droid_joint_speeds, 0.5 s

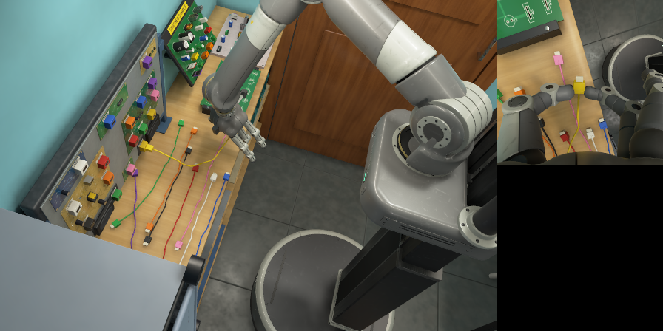R joints 29 68 21 99 121 -45 74, 536 -174 866, -11 -26 -96, -95 31 2, 14, tips 0 -21 158, 30 106 170, 0 16 160, -30 107 170. Torso joints 986. Base. Camera 342 651 1946, 8 -56 -83, -95 -31 11

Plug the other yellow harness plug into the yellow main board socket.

[-0.76, 0.28, -0.01, -0.10, -0.16, -1.23, 1.02, 1.00, 0.000, 0.006, -0.002, 0.000, -0.019, 0.010, 0.000, -0.006, -0.003, 0.000, -0.019, 0.009, 0.002, 0.000, 0.000, 0.000]
